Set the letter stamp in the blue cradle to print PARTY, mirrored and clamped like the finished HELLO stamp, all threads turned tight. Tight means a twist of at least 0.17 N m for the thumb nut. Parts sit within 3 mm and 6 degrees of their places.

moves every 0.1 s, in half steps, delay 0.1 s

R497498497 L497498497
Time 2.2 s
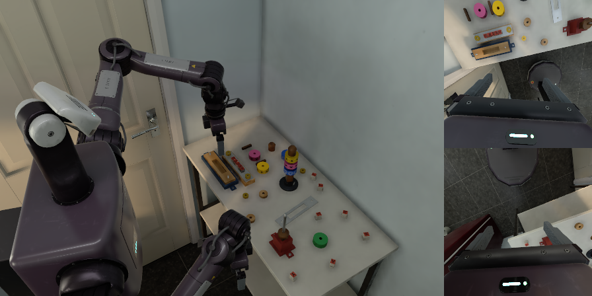C543 R501755390500600500480500598110e446732326 L488728499500600500520500402110e418637497

L496488486500504500500
L497474470500508500500e502474491
R500500497 L495458448500512500500e502448483
L492440427500518500500e501428472
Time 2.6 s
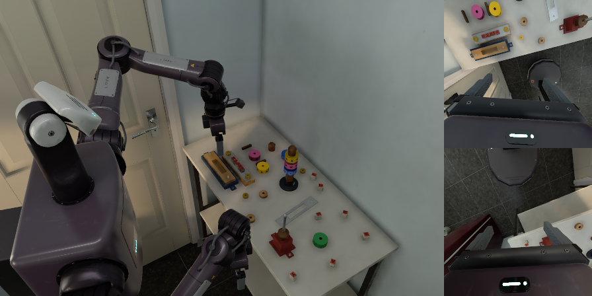C543 R501755390500600500480500598110e446732326 L488723493500600500514500401110e417631495

L492430416500522500500e501426466
L491428413500524500500e499428462
R497498497 L490428411500524500500e498440463
L491430413500524500500
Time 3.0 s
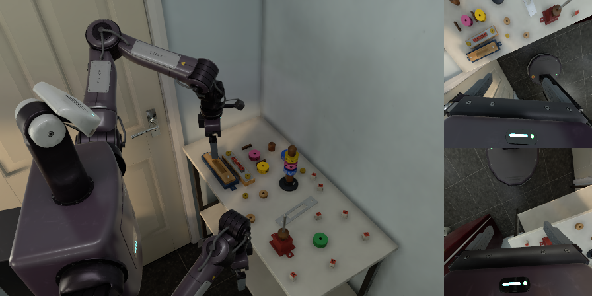C543 R501755390500600500480500598110e446732326 L487710476500600500499500400110e416619489

L493428411499524502500
L494426410499524502500
L494426410498524499500
L494428410498524499500
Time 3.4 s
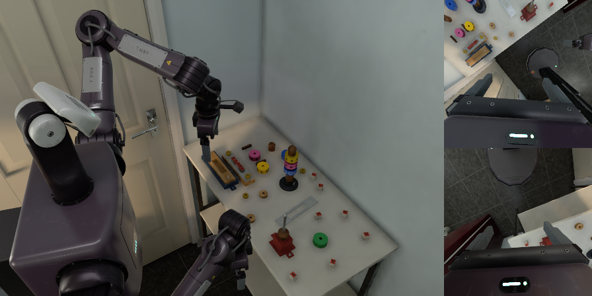C543 R501755390500600500480500598110e446732326 L485694458500600501481501402110e415610482

L491428410499524502500
L492426408499524502500e509466465
L494426410498526499500e511470467
L495426411497526500500e509468460
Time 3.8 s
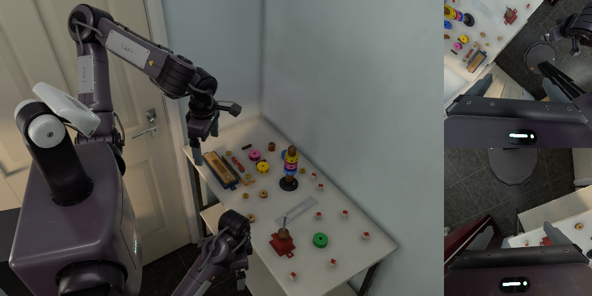C543 R501755390500600500480500598110e446732326 L484678438500600501463501407110e415602474

L494432415497522500500
L493438422498520499500
L496450438500516500500e518484473
L496464456499512502500e533496492
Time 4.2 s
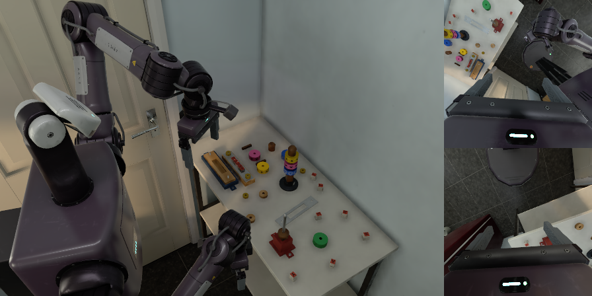C543 R501755390500600500480500598110e446732326 L483664422501600501448501414110e416595465

L498480475e529502504
hold
hold
hold
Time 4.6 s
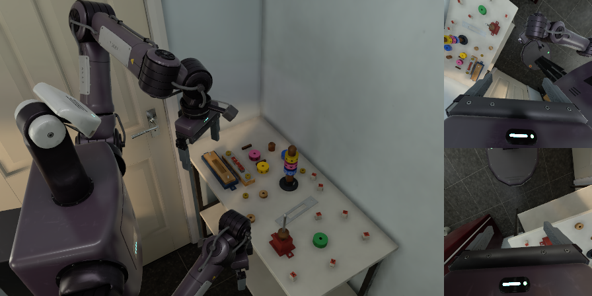C543 R502755390500600500480500598110e446732326 L483661417500600500445500416110e421594464

hold
hold
hold
L498498493
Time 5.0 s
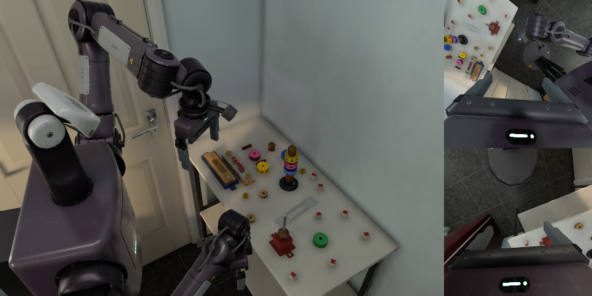C543 R501755390500600500480500598110e446732326 L482661417500600500445500416110e421594464

hold
hold
hold
B501501502
B505502509
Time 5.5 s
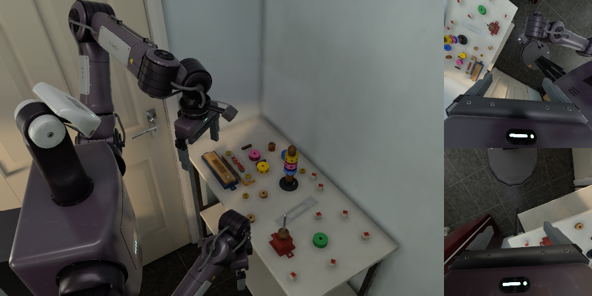C543 R501755390500600500480500598110e446732326 L482661417500600500445500416110e421594464

B511505519
B518509531
B523513541
B528515550
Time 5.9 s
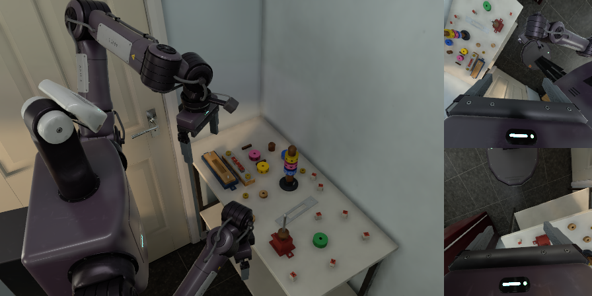C543 R504754399500600500473500596110e452732331 L483660425500600500451500413110e419594467

B532518557
B536520564
B539522570
B541523575
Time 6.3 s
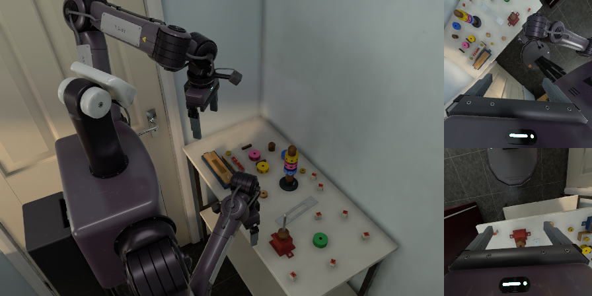C543 R509755428500600500456500590110e469732349 L484661449499600500468500405110e413594478

B542524577
B542524577
B542525577
B541524575
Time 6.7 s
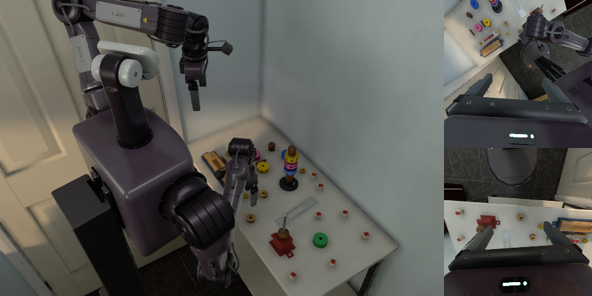C543 R507755465500600500436500577110e487732378 L478661480499600500492500400110e402594490

B539522571
B536520566
B533518559
B529516551
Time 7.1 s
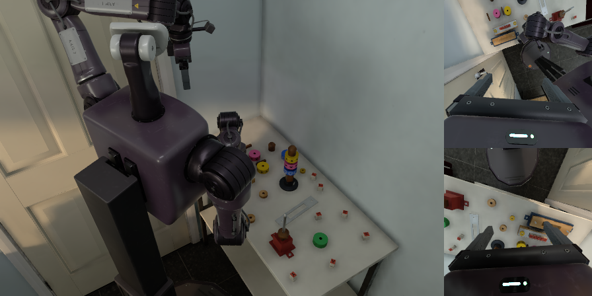C543 R498755497500600500421500561110e497732409 L466661505500600499513500401110e389594499

B524513543
B518509533
B513506523
B507503512
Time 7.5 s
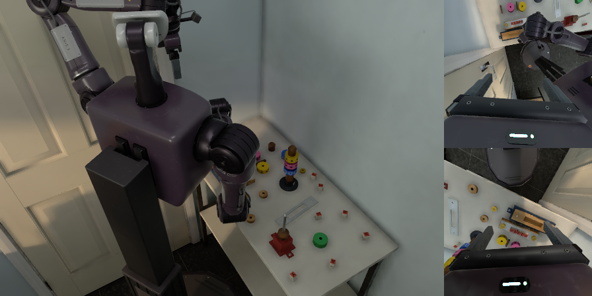C543 R489755514500600500414500551110e500732428 L457661518500600499525499403110e381594503

hold
hold
hold
hold
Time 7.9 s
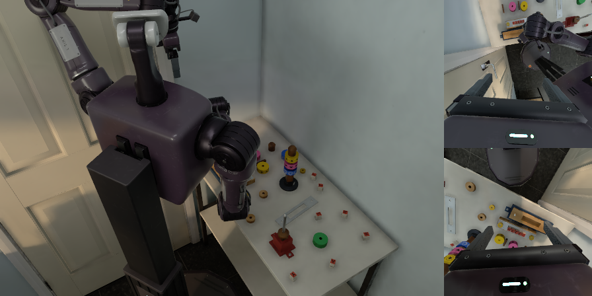C543 R489754515500600500413500550110e500732431 L456661518500600500526500403110e380594504

hold
hold
R502496501501498498500
R502490507508496497500 L501498493
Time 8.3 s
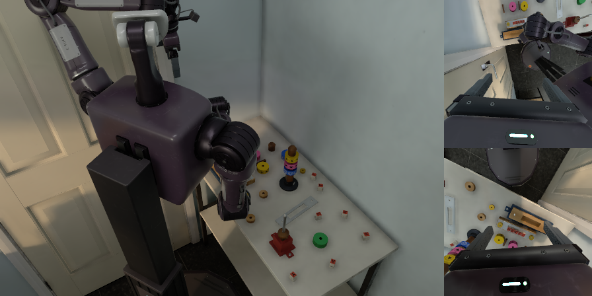C543 R489755515500600500413500550110e500732431 L456661519500600500526500404110e380594504

R503482521515490492500
R502472537522484487500
R499464550529480485500
R494454559534472482500
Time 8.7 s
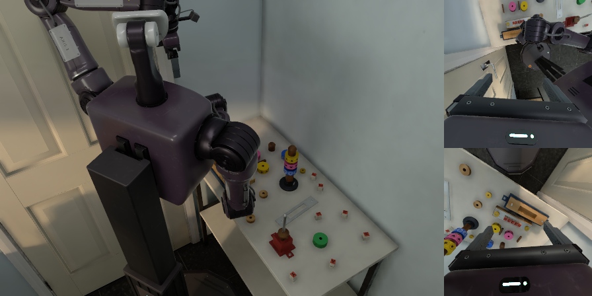C543 R489749524508598517408501540110e506731435 L456661519500600500526500404110e380594504

R487444563538464480500
R477436565543458479500
R467430565544450474500
R456428560543442472500
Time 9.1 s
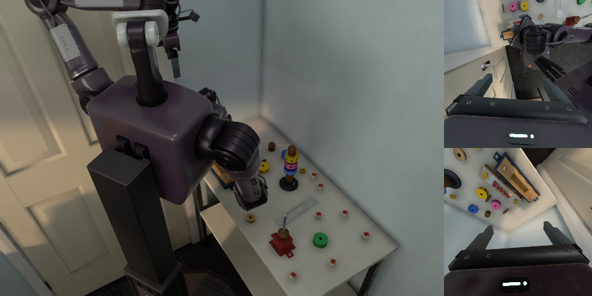C543 R485737537514588545401508515110e514729440 L456661519500600500526500404110e380594504

R445430553542434467500
R439436542539428462500
R432444529534422458500e564452545
R431458512530418454500e565444544
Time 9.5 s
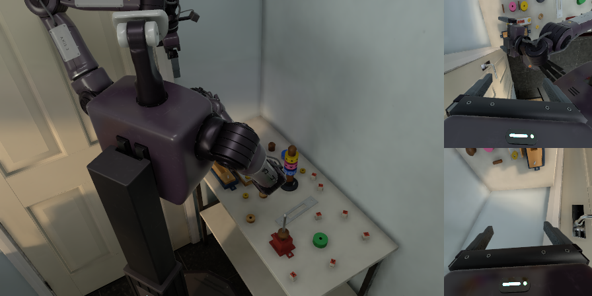C543 R473723548503567574412536471110e529722450 L456661519500600500526500404110e380594504

R436478497525416450500e566438540
R448498481519416448500e566430534
R462516464512418447500e562424530
R483534453505422443500e559418527
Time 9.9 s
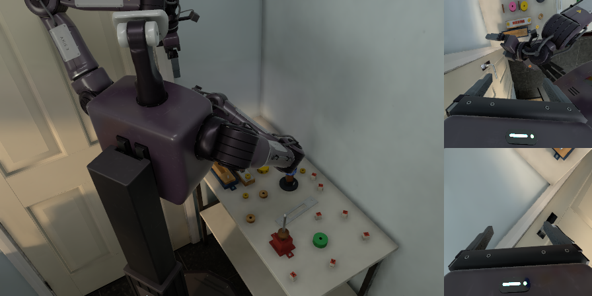C543 R459721546475558577472572436110e547703460 L456661519500600500526500404110e380594504

R508546448500424442500e552414519
R533552444493428444500e550410512
R556554440488434444500e546408508
R575548438482442447500e539410505
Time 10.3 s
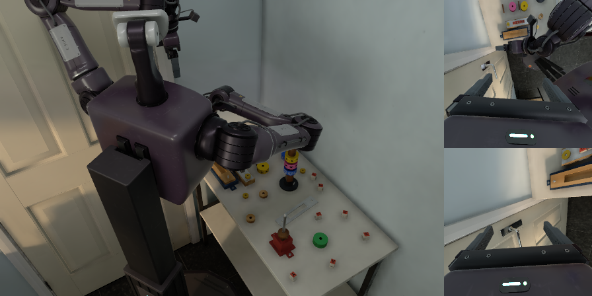C543 R463731535466572561533569436110e556689463 L456661519500600500526500404110e380594504

R590540440478448452500e534416498
R598530440477452456500e528416492
R602518441476458460500e523420489
R601506442475466465500e516430488
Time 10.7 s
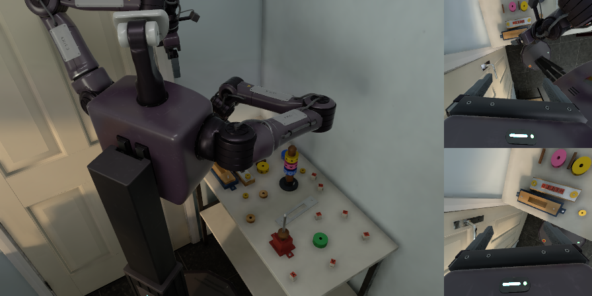C543 R483739523476590536576540449110e563670462 L456661519500600500526500404110e380594504

R597498444474472469500e513436488
R589490447474478475500e510440485
R578486451477484480500e510450482
R565484456479486484500e505456486
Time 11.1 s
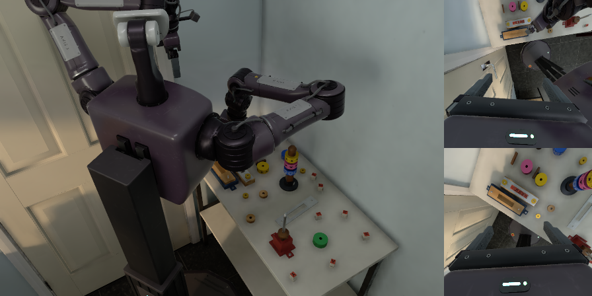C543 R504738511492599515591514460110e567655459 L456661519500600500526500404110e380594504

R554484462482490487500e501464490
R540484469487494491500e501474490
R528486477490496494500e500480494
R517492486493496496500
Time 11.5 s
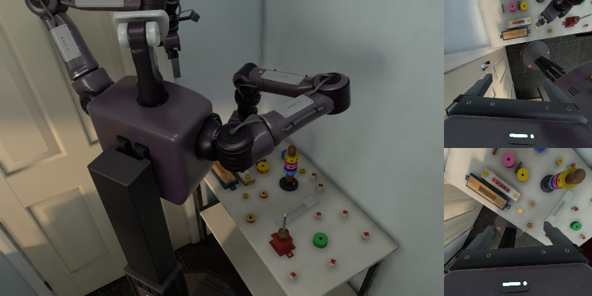C543 R516734503500600501594501466110e568646455 L456661519500600500526500404110e380594504

R507496492
hold
hold
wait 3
R498498496
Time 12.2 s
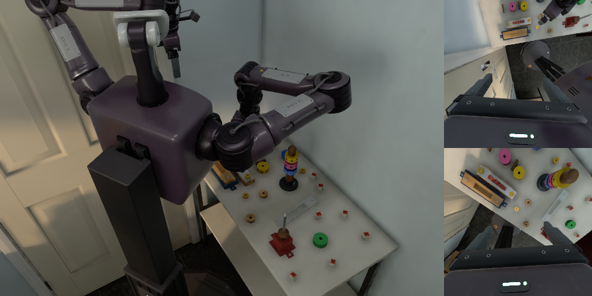C543 R517734502500600500594500467110e569646454 L456661519500600500526500404110e380594504

hold
hold
R501500496500500500460
R519510490498500499460e504486490
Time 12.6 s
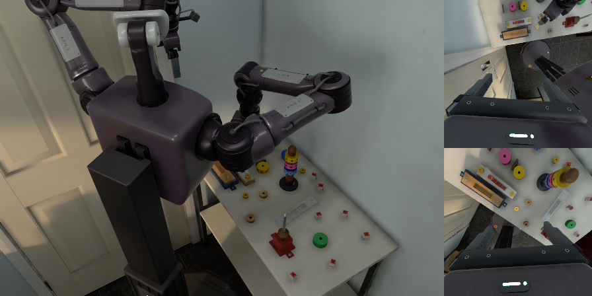C543 R517734502500600500594500467110e569646454 L456661519500600500526500404110e380594504

R541522483500500497460e507474477
R568536474498502496500e514480462
R590546464500502494460e522500448
R600550462500500494460e527522441
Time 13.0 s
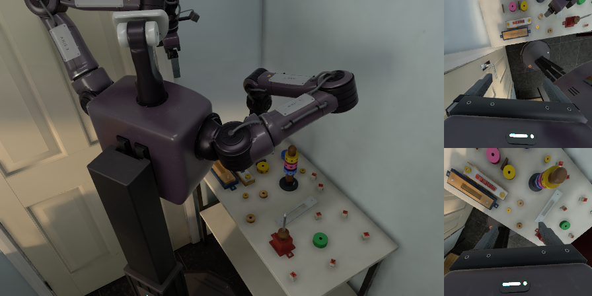C543 R528740498503600499594497466081e570642449 L456661519500600500526500404110e380594504

R601552461498500493465e527536441
R599556459498500493500
R598556461498500493500
R595554464498500493500
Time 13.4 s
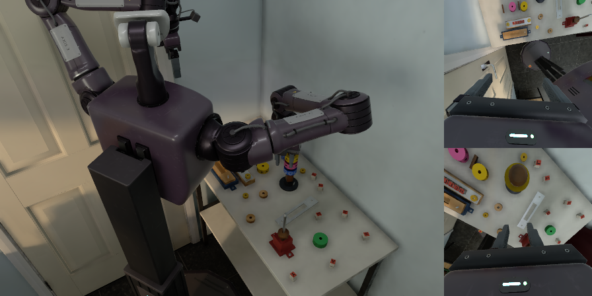C543 R551753489507600497594493466038e576648435 L457661519500600500526500404110e380594504

R595556464498500493500e510536455
R595558464498500493500e508546457
R594558463498500493500e505546464 Le505498504
R594560463498500493500e500534479
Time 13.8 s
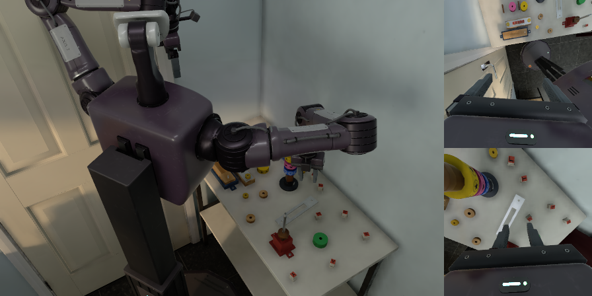C543 R575767480512599495593487467038e579659423 L457661519500600500526500404110e380594504

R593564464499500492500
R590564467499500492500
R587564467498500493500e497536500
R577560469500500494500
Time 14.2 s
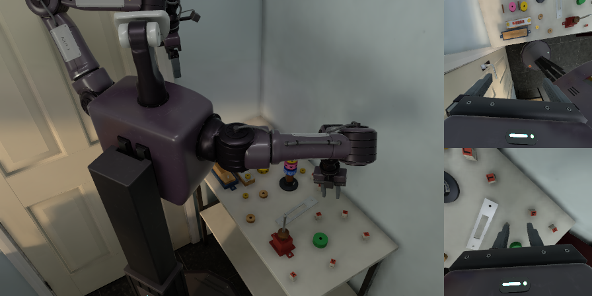C543 R594780474517598494593482467038e579663421 L457661519500600500526500404110e380594504

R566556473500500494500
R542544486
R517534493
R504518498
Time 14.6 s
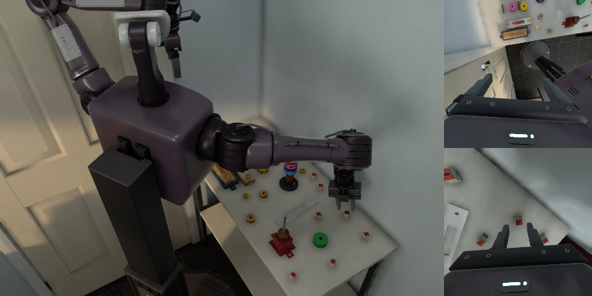C543 R607792469519598493592480467038e578670423 L457661519500600500526500403110e380594504

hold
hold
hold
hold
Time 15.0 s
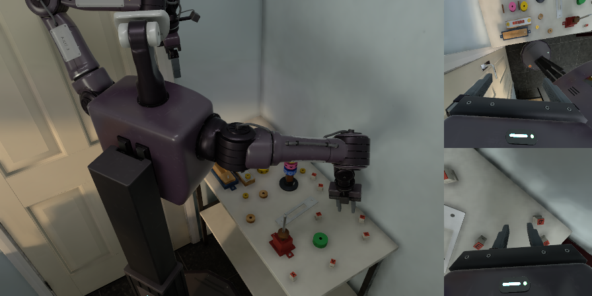C543 R607794469519598493592480467038e577671424 L457661519500600500526500404110e380594504

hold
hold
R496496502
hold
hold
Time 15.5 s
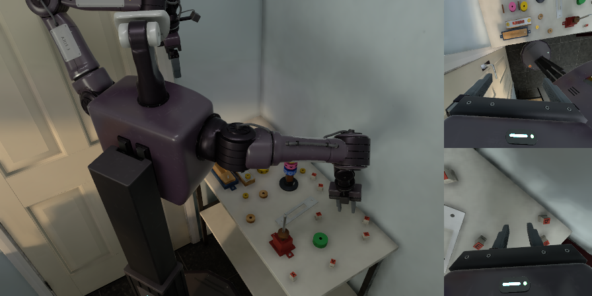C543 R607794469519598493592480467038e577671424 L457661519500600500526500404110e380594504

hold
R495476496500504500500
R492458488500512500500
R487464473499534502500
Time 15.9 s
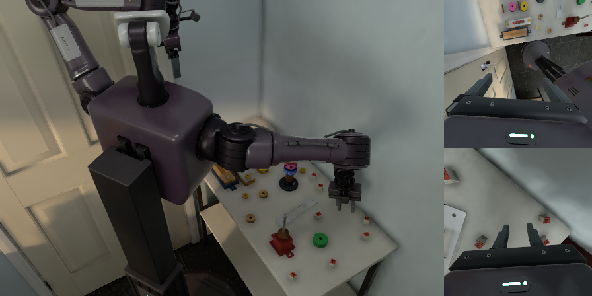C543 R607792469519598493592480466038e578670423 L457661519500600500526500404110e380594504

R480480456499554504500
R474490448500566506500
R474494445502572504500
R474496445502572504500
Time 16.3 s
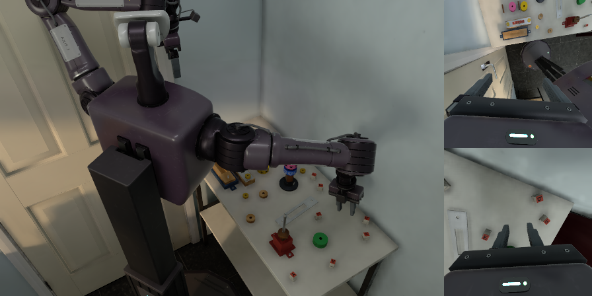C543 R603787461513598487574482435038e578669416 L457661519500600500526500404110e380594504

R474494448503572505500
R477494456503572505500
R486496467505572507500e497494476
R499496483508570507500
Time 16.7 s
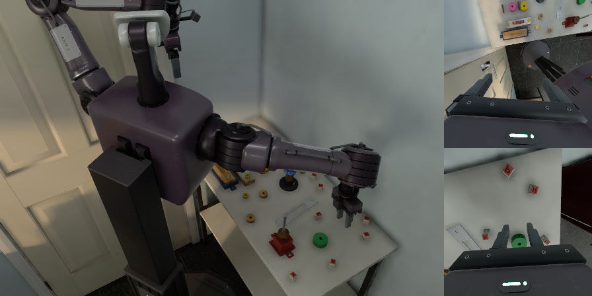C543 R598786449501599485529486405038e577669407 L457661519500600500526500404110e380594504

R510496498510568506500
R518498510513568506500
R525498520514566505500
R527498521514566502500
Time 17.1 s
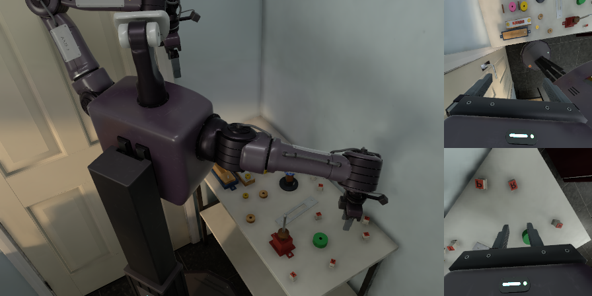C543 R600786448490599496477493403038e577668403 L457661519500600500526500404110e380594504

R527498521514566499500
R530498521515566498500
R533500521515566498500
R531504519515564495500
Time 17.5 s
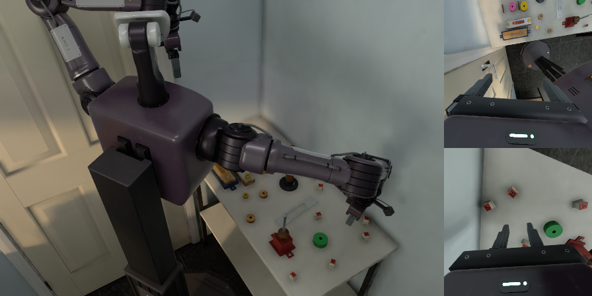C543 R607786453492599512432503426038e576669400 L457661519500600500526500404110e380594504

R532504518514564493500
R531504516514566491500
R531506516511566488500
R531506514508564488500e502508510
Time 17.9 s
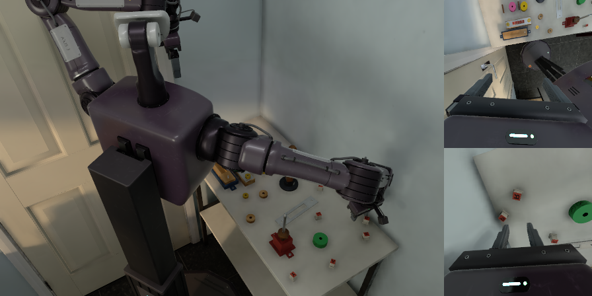C543 R615787458506597523406513469038e575670397 L457661519500600500526500404110e380594504

R532506512508564488500e502508515
R532506512508560488500
R526508507505552488500
R517514505502536491500
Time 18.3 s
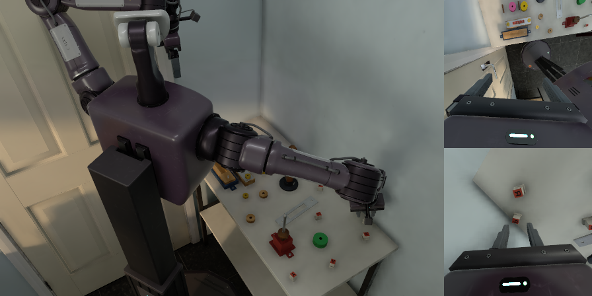C543 R623790460525594521404522517038e575672399 L457661519500600500526500404110e380594504

R507520501501520496500
R502512501500508497500
R498502499
hold
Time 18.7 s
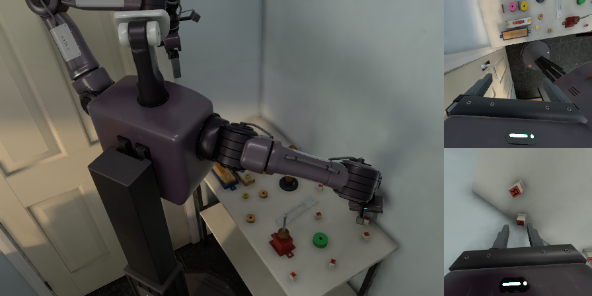C543 R625793461533593517410525535038e575675403 L457661519500600500526500404110e380594504

hold
R497512500509502502500
R497524503516502503500
R499526502513502503500
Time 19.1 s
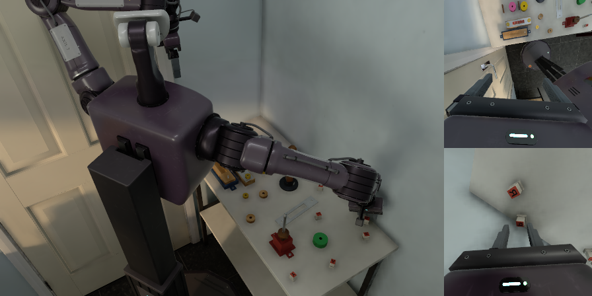C543 R625795461532593520410523536038e575676403 L457661519500600500526500404110e380594504

R499520502
R497510500
hold
hold
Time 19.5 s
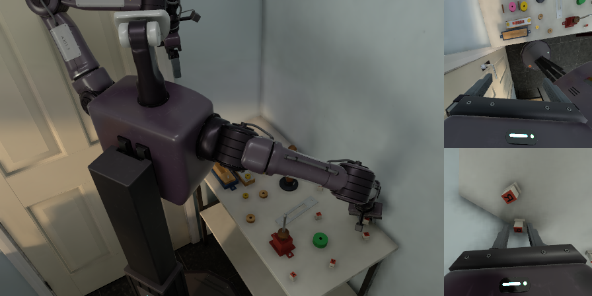C543 R626799462531592524410521538038e575679404 L457661519500600500526500404110e380594504

R497496497501500498462
R498498499
R498500499500500500500
hold
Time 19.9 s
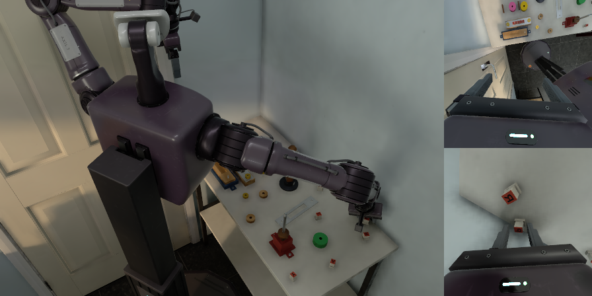C543 R626799462531592524410521538038e574678404 L457661519500600500526500404110e380594504

hold
hold
hold
hold
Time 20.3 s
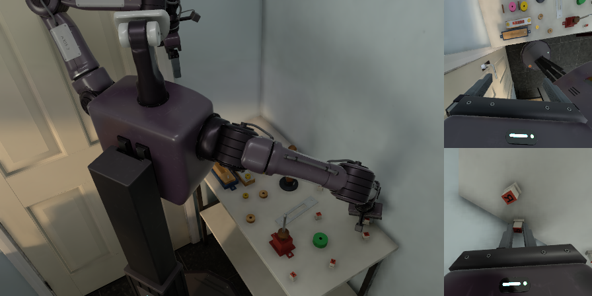C543 R626799462531592524410521538019e574679404 L457661519500600500526500404110e380594504

hold
hold
hold
hold
R497474500
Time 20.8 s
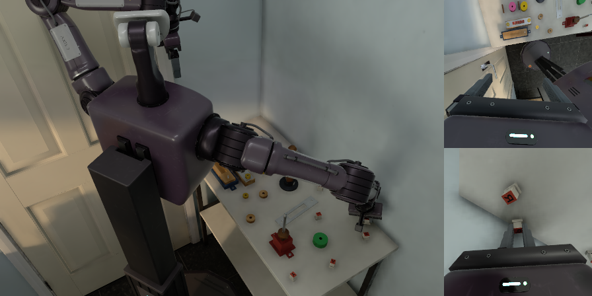C543 R626799462531592524410521538017e574679404 L457661519500600500526500404110e380594504

R494450500500498500500
R480434501499488502500
R460432503496476505500
R439446505493460508500
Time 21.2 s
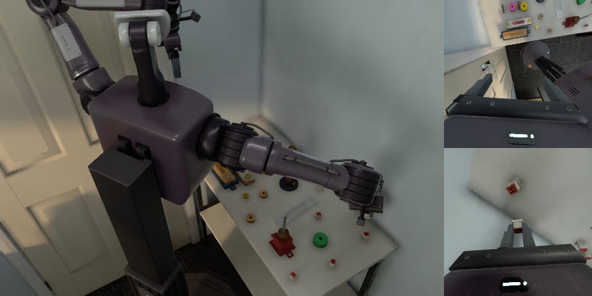C543 R623789462529592525407520532017e575673399 L457661519500600500526500404110e380594504

R420466510491446508500
R411478510489440506500
R410480509488438508500
R411480507486438507500
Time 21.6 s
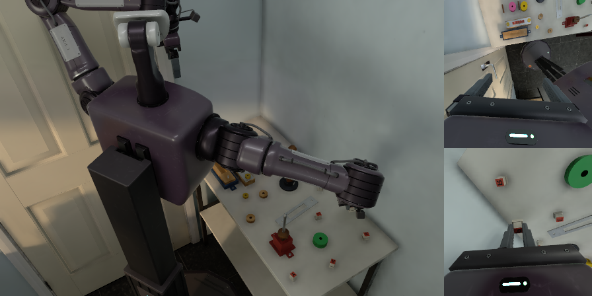C543 R603781464510596526402515484017e574666392 L457661519500600500526500404110e380594504

R410484506486438504500
R410486506487438502500
R411484505486438501500
R414482504486438498500
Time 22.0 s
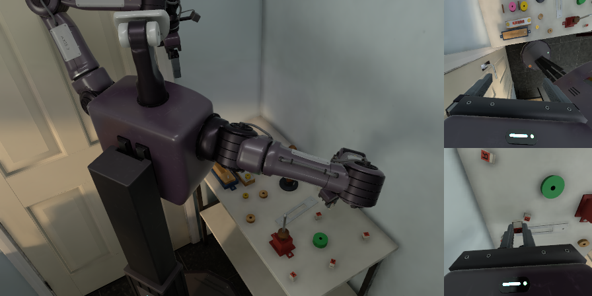C543 R586778465499598519417510445017e574666392 L457661519500600500526500404110e380594504

R414478504487438497500e509500526
R414472504486438495500
R418466505487438494500
R422466504490442494500
